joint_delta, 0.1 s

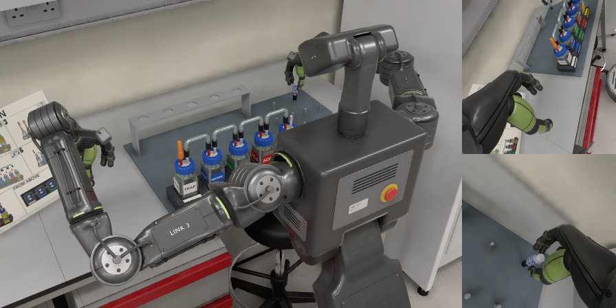R joints 87 39 -94 53 81 -48 19, 694 -340 84, 1 0 -100, 100 0 1, 32, tips 15 23 124, 24 70 125, 7 70 125, -9 40 66, -21 39 59. L joints 149 100 -108 99 112 -103 -34, 310 478 281, -1 1 -100, -70 71 1, 60, tips 15 -9 124, 24 -85 125, 6 -85 126, -10 -40 66, -22 -40 59. Torso joints 462. Base. Camera -669 663 1038, 70 -38 -60, -49 -87 -2

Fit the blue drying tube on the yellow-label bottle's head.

R500501500502498500499500t500500500i500501500m500500500r500500500l500500499 Lt501500500i500500500m500499500r500500499l500500499
